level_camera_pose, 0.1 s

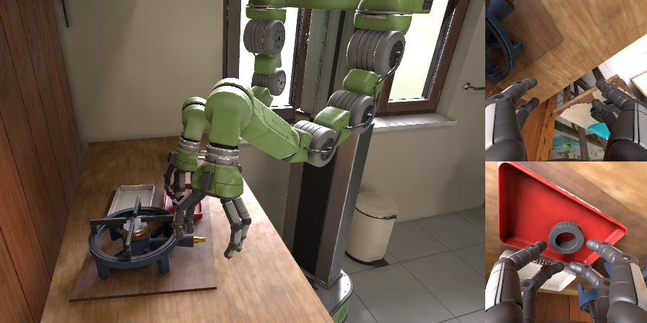R -179 530 833, -24 96 -18, 59 0 -81, 61, tips 18 -37 147, 18 39 147, -18 11 141, -18 -11 141. L -49 404 486, -13 95 -28, 89 -1 -45, 91, tips 18 53 146, 18 -53 147, -18 -53 147, -18 53 146. Base. Camera 582, 2 44 90, 100 -4 0
R455632458476596482559500419061t500500500i500500500m500500500r500500500 L488601372487595472589499455091t500500500i500500500m500500500r500500500 B500500500

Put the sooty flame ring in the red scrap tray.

R456622460476596482559500419088t500484500i500516499m500535506r500465506 Li500499500
